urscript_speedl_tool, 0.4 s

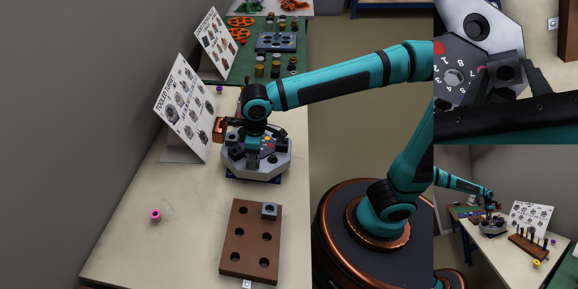R 75 657 612, 0 100 0, -22 0 -98, 55. Camera 1573, -5 69 72, 100 7 0

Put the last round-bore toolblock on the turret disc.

speedl(in_tool([0.051, 0.118, -0.059, 0.00, 0.00, 0.00]), a=5)
rq_move(121)
